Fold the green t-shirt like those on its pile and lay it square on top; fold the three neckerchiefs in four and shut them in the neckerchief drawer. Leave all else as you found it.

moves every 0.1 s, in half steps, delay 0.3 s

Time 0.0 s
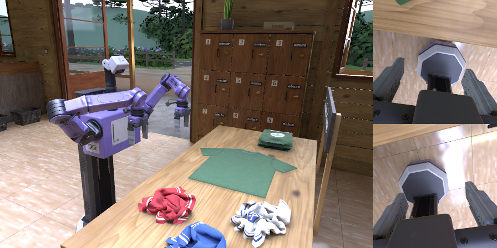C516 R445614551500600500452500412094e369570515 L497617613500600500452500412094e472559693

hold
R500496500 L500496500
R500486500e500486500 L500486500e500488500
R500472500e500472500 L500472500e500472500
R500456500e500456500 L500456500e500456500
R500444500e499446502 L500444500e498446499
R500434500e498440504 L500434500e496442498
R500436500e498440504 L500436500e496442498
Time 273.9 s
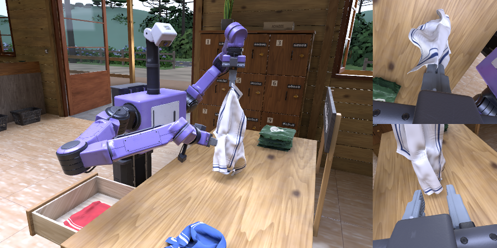C516 R527590490555542573580500440037e416585436 L552540537500600500402500518002e551521613

R503508503503500499500 L505476503496454498500
R501506503503500499500 L505476503495454497500
R501508503503500499500 L504478502495454497500
R503508503503500497500 L504476502495454497500e476486500
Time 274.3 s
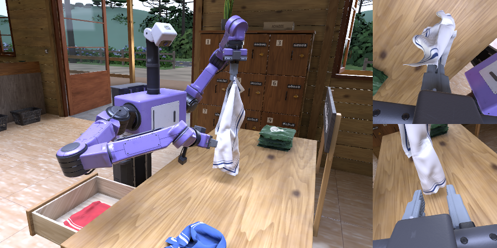C516 R527591491555540573580500440037e416586436 L553535537501600498400501493002e546517614

R502508505 L505476503496454498500e477486498
R502508505 L505476503496452498500
R501508503503500499500 L506476501496452498500
R501508503 L505476503495454497500
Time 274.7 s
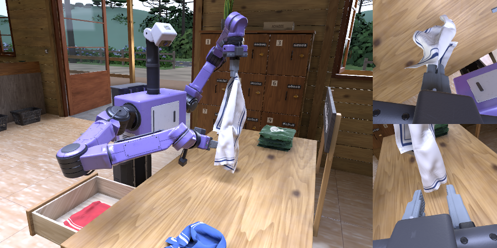C516 R528592491555538574580500440037e416587436 L554531537503600495406501467002e542514614

R501508503503500497500 L505476503495454497500
R501506503 L505476503495454497500
R503508503 L505478503495454497500e474488495
R501506503503500499500 L504478502496456498500e481492493
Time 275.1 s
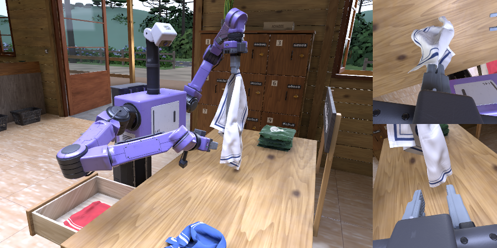C516 R528594492556537575580500440037e416588437 L555527538505600494417501444002e537511614

R501506503 L504484502496468498500e492496494
hold
hold
L500498500500498500500
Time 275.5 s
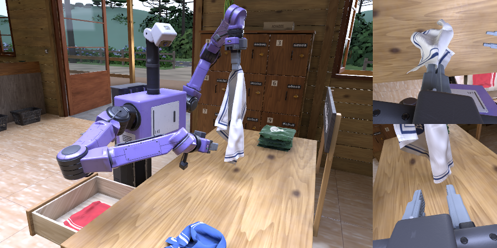C516 R528595492556535575580500440037e416589437 L556524538508599493434500425002e533509613

hold
hold
hold
hold
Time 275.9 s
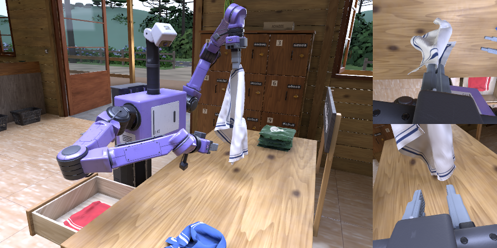C516 R528595492556535575580500440037e416589437 L556523538508599493438500422002e532509613

hold
hold
hold
hold
